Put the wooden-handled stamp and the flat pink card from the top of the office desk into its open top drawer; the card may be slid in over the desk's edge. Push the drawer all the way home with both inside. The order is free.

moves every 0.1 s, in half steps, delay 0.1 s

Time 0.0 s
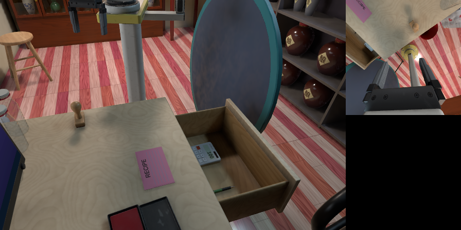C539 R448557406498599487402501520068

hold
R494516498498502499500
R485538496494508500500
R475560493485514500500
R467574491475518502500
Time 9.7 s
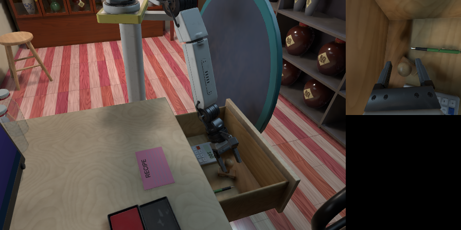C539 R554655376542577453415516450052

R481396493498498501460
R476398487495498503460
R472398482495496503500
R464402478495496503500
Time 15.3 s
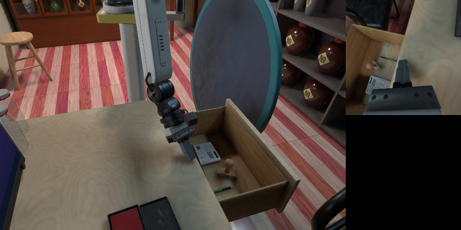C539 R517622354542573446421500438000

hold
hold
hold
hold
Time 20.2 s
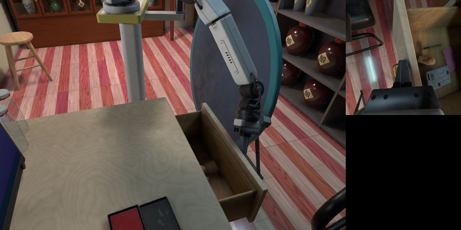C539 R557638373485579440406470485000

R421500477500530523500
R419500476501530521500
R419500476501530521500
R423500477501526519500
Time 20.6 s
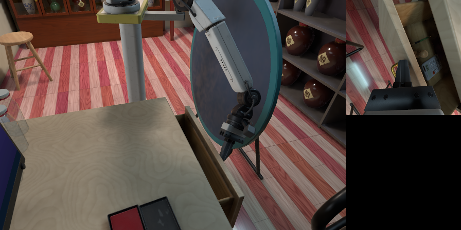C539 R539638368460575448411455505000

R429500479500522515500
R437500481499516510500
R446500484500512508500
R456500486500508506500
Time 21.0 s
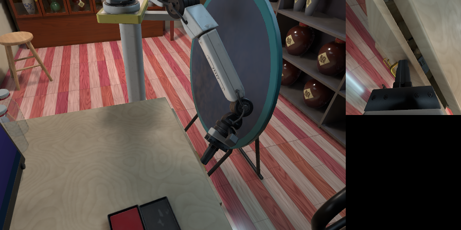C539 R525638363445570455417447518000

R462500488
R472500490
R479500494
R488500497
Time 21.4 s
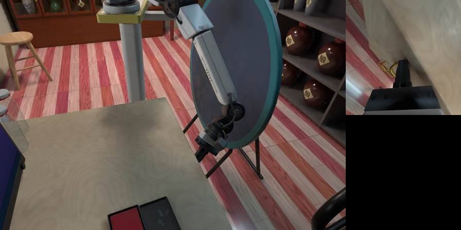C539 R518638361443569456419445520000

hold
hold
R510492503
R528482510499502502540
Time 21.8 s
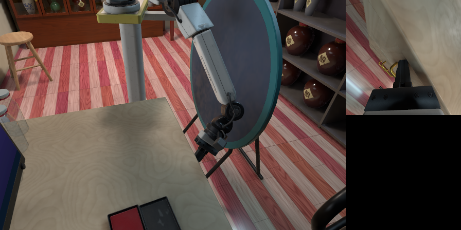C539 R518638361443570456418445519000

R554466516500500500540
R559452518500500500540
R552442514500500500540
R539444510500500500524
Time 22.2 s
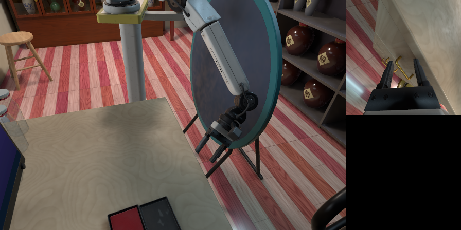C539 R528630364442569456419445520054

R527454507
R517466505
R509482505
R503494503
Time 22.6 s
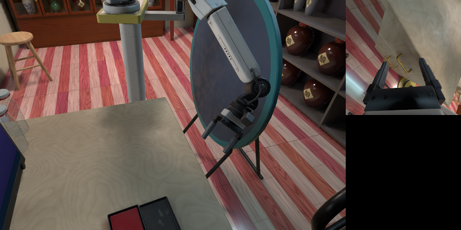C539 R533621366443569456419445520068

hold
hold
hold
hold
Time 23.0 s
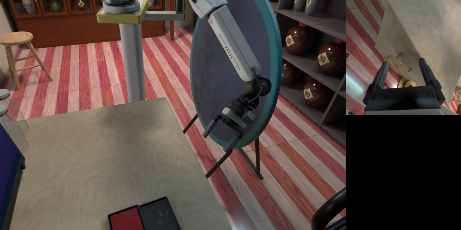C539 R534620366443569457419445520068

hold
hold
hold
hold
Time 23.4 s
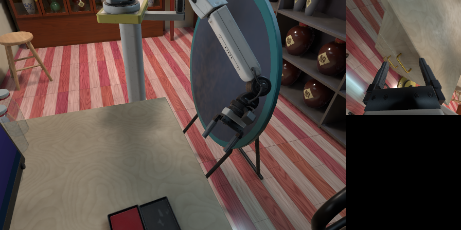C539 R533620366443569457419445520068

done
